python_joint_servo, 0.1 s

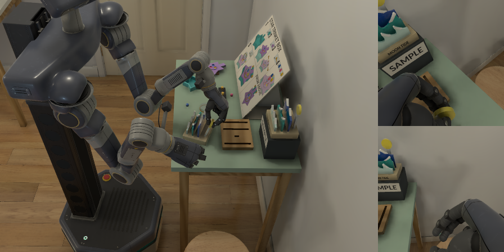R joints 2 28 19 127 23 -115 22, 440 -197 192, 13 52 -84, 96 -27 -2, 13, tips 15 33 125, 23 61 125, 7 61 125, -10 40 66, -22 39 60. L joints -33 38 22 100 -1 -107 12, 486 19 122, -22 -29 -93, -97 13 19, 2, tips 15 -38 124, 24 -55 126, 6 -55 125, -10 -42 56, -22 -42 51. Torso joints 539. Base. Camera 513 -965 1103, -8 70 -71, 99 13 1
right.servo_j([0.041, 0.492, 0.328, 2.218, 0.403, -2.011, 0.391])
right.gripper.move(0.013)
right.move_thumb(0.015, 0.033, 0.125)
right.move_index(0.023, 0.061, 0.125)
right.move_middle(0.007, 0.061, 0.125)
right.move_ring(-0.010, 0.040, 0.066)
right.move_little(-0.022, 0.039, 0.060)
left.servo_j([-0.580, 0.656, 0.383, 1.743, -0.010, -1.864, 0.205])
left.gripper.move(0.002)
left.move_thumb(0.015, -0.038, 0.124)
left.move_index(0.024, -0.055, 0.126)
left.move_middle(0.006, -0.055, 0.125)
left.move_ring(-0.010, -0.042, 0.056)
left.move_little(-0.022, -0.042, 0.051)
torso.move(0.539)
base.move(0.000, 0.000, 0.000)

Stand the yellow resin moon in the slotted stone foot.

right.move_index(0.023, 0.061, 0.126)
right.move_ring(-0.010, 0.040, 0.065)
right.move_little(-0.021, 0.039, 0.060)
left.servo_j([-0.583, 0.606, 0.408, 1.801, 0.039, -1.833, 0.192])
left.gripper.move(0.000)
left.move_thumb(0.018, -0.058, 0.116)
left.move_index(0.021, -0.042, 0.121)
left.move_middle(0.006, -0.046, 0.120)
left.move_ring(-0.011, -0.043, 0.056)
left.move_little(-0.021, -0.042, 0.051)
